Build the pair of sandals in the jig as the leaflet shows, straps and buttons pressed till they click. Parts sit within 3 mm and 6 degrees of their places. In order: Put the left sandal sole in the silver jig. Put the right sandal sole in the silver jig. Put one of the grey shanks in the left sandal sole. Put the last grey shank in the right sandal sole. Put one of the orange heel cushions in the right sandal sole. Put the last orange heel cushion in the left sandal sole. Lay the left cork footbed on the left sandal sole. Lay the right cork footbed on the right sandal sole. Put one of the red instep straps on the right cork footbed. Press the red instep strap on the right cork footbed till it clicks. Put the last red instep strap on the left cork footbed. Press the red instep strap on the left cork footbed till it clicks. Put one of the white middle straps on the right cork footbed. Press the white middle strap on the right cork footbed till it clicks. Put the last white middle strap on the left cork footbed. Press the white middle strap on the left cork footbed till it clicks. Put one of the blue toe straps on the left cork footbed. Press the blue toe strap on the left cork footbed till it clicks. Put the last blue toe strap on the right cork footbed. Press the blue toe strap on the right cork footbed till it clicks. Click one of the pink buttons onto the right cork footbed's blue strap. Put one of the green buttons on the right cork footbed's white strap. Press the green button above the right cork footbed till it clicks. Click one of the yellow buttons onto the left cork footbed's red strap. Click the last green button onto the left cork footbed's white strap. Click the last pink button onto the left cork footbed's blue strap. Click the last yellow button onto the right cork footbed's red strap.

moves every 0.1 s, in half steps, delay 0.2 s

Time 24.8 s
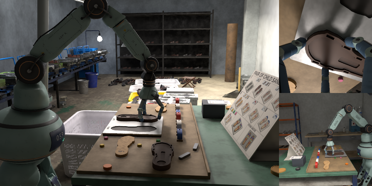C512 R509599577498600501402498517085t500450646i544525647m456524647e452473562

hold
R502498501
hold
R500500500
R500504500
R500504500
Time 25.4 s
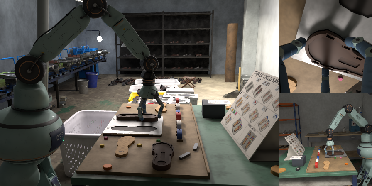C512 R509598577498600501402498517085t500450646i544525647m456524647e451472562

R500504500
R500506500
R500508500
R500506500
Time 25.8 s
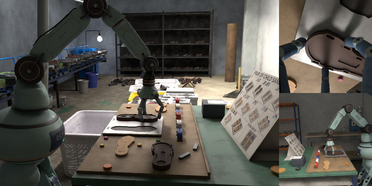C512 R509599577498600501402498517085t500450646i544525647m456524647e452473562

hold
hold
R500494500
R500488500
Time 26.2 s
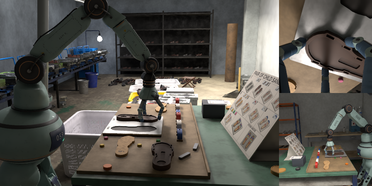C512 R509600577498600501402498517085t500450646i544525647m457524646e452473562

R500490500
hold
Rm519494497
hold
